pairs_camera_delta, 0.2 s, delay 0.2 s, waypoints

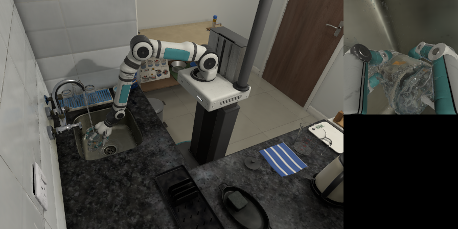R -472 164 1378, -65 72 24, -60 -69 42, 58, tips 0 -36 145, 35 -15 145, 20 33 145, -22 30 145, -41 -13 145. Base. Camera 1804, 5 -75 -66

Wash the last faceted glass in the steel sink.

position x=+0 y=-1 z=-1 grip=-14 thumb thumb_x=+0 thumb_y=+28 thumb_z=-14 index index_x=-35 index_y=+14 index_z=-19 middle middle_x=-20 middle_y=-33 middle_z=-20 ring ring_x=+22 ring_y=-30 ring_z=-20 little little_x=+39 little_y=+12 little_z=-19 | base forward=+0 left=+0 turn_left=+0.0
